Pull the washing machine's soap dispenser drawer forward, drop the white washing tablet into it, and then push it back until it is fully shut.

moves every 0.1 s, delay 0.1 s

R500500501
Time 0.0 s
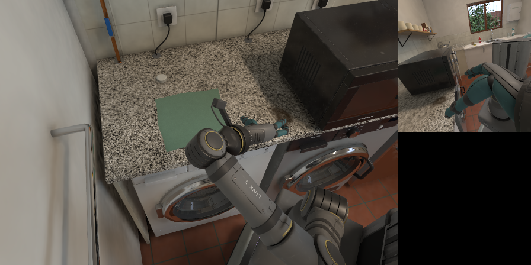C554 R538632353524553581597492477081t513490603i518589604m503590605e555647275

Rt506503501i500503499m500501500
Rt531522501i501508497m500508499
Rt549548489i503521488m500519496
Rt544570472i504527481m500530487
Rt512577460i504524481m500530483
Rt489558466i502515486m500517489
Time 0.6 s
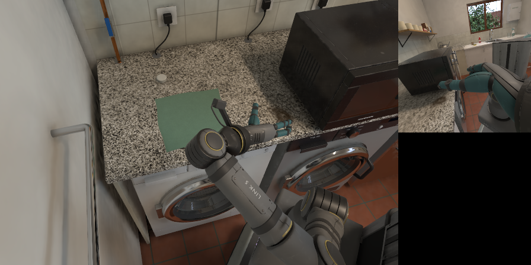C554 R538632353524553581597492477059t565541590i521611591m503613599e555647275

Rt485532480i501504496m500509492
Rt494510492i500498502
Rt497503499i499482511m501492505
Rt500498502i498463511m501470512
Rt501497503i498455503m501453508
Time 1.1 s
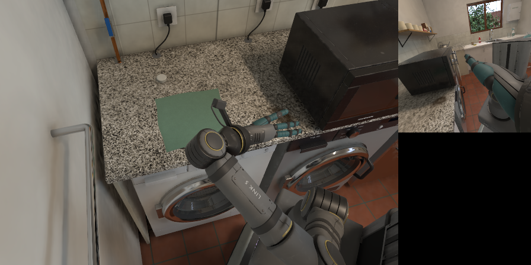C554 R538632353524553581597492477019t552584563i522610591m504622592e555647275

Ri498466495m500455499
Rt502497502
Ri500494496
Rm500496498
Ri500499499
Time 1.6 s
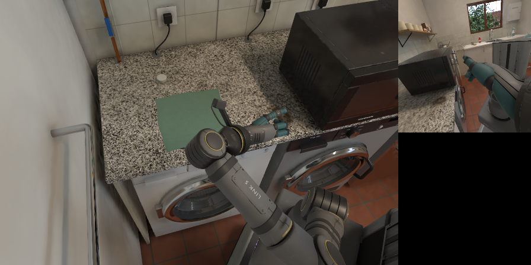C554 R538632353524553581597492477000t554580567i520568588m504571594e555647275

R497502503499499501500
R493506504498496503500
R485514507497492506500
R477522509495488509500
R467532510493483514500
R458541510491479519500
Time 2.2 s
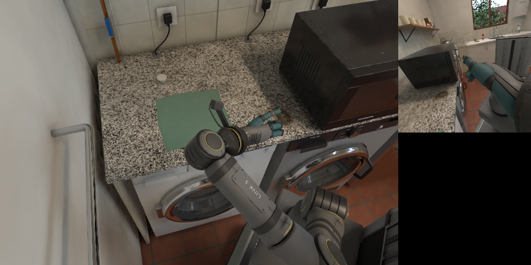C554 R533637355514557581599498485000t554580567i519568588m504571593e556646275

R452548508490476524500
R449551506490476527500
R448552502490476529500
R448552499490478531500
R449551495489480532500
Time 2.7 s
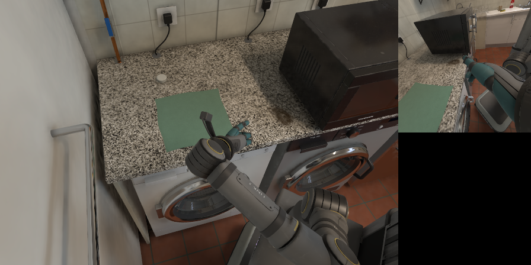C554 R513656357470564571595529514000t554580567i519568588m504571593e562643274

R451550493489483534500
R454549490490486535500
R456548489490488536500
R458547488490491537500
R460546488490495537500e511499497
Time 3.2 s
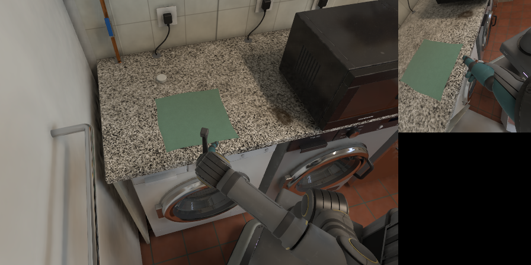C554 R492675353430548553567570525000t554580567i519568588m504571593e569641273

R463546488490499538500e504504495
R466546489491503538500e498506495
R469546491492507537500e493505498
R472546493492510536500e487500505
R475548497493514534500e479487522
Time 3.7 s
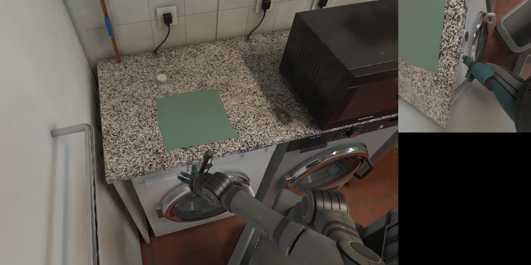C554 R477692348414514550524596516000t554580567i519568588m504571593e568643272

R480549499495518531500e469476542
R484549500496523529500e460488536
R485549498496525527500e455517511
R485550496497526526500e455547485
R489553498499527521500e457561477
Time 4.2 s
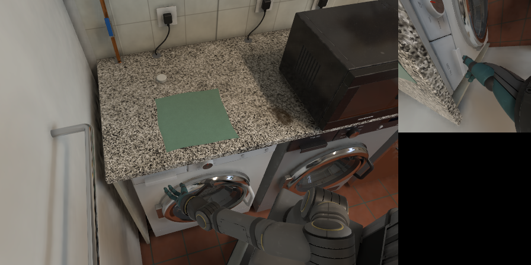C554 R469709348431484570486599509000t554580567i519568588m504571593e554644279

R493551500500526516500e464560482
R497543500501522510500e473549489
R500532500501517506500e481537494
R501521500501512504500e488525497
R501513500500507502500e493516498
